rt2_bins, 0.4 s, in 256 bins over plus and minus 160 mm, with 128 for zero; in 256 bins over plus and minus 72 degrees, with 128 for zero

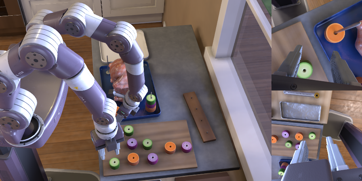R 335 -203 1134, 0 0 -100, -89 -45 0, 40. L 338 135 889, -33 16 -93, 42 91 1, 59. Base. Camera 465 -837 2195, -4 65 -76, 100 7 0

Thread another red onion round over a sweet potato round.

0 128 128 128 128 128 128 147 160 70 122 127 128 177 94 128 128 128
